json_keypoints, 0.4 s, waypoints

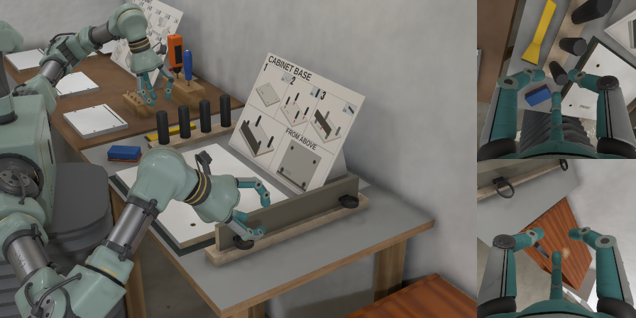R 503 -358 207, 71 28 -64, 62 -69 38, 46, tips 0 -31 147, 26 16 146, -26 15 146. L 388 414 154, 22 -8 -97, 95 -22 23, 43, tips 0 30 146, 25 -15 146, -25 -15 146. Base. Camera 286 -1339 858, 17 87 -47, 98 -20 -3
{"right": {"points": [417.9, -392.3, 284.3, 482.8, -335.7, 194.5, 523.5, -380.8, 219.5], "thumb": [0.0, -31.4, 146.7], "index": [26.2, 15.6, 146.3], "middle": [-26.3, 15.5, 146.3]}, "left": {"points": [361.1, 423.2, 270.7, 417.3, 407.2, 161.3, 358.0, 420.9, 146.7], "thumb": [0.0, 29.7, 146.4], "index": [25.3, -14.7, 145.8], "middle": [-25.0, -14.6, 145.9]}, "base": [0.0, 0.0, 0.000]}

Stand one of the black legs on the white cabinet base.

{"right": {"points": [417.9, -392.8, 284.2, 482.6, -336.2, 194.3, 523.6, -381.4, 219.5], "index": [26.5, 15.9, 146.4], "middle": [-26.6, 15.7, 146.4]}, "left": {"points": [393.1, 389.3, 269.0, 426.7, 384.7, 149.3, 361.6, 393.5, 148.7], "thumb": [0.0, 30.7, 146.7], "index": [27.0, -15.8, 146.2], "middle": [-26.5, -15.2, 146.4]}, "base": [0.0, -0.1, 0.000]}
